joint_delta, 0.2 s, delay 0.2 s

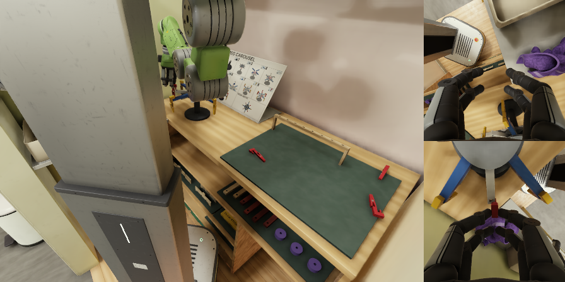R joints -30 17 63 30 134 137 -21, 528 91 170, -1 10 -99, -100 -3 1, 8, tips 18 -11 147, 18 13 147, -18 9 145, -18 -9 145. L joints -3 -61 90 90 113 159 -41, 337 172 157, 2 -5 -100, 91 41 0, 39, tips 18 27 147, 18 -27 146, -18 -27 147, -18 27 146. Torso joints 741. Base. Camera -433 -276 558, 79 12 -60, 16 -99 0

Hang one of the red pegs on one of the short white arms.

R517498495508523494489492t500503498i500495498m500500500r500500500 L500499500501500500500501t500501499i500500500m500500500r500500500 B500500500
